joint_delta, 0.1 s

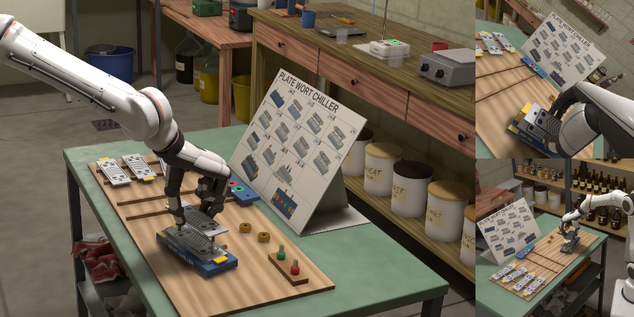R joints 47 12 106 26 46 -77, 527 -355 107, -1 1 -100, 99 -12 -1, 45, tips 22 32 176, 34 98 178, 9 98 178, -15 61 79, -31 59 72. Torso joints 459. Base. Camera -363 -1322 806, 66 63 -40, 70 -72 3

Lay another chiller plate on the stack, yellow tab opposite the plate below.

R500502503505494496485t503534490i497483496m499485495r500500500l501500501 B500500500
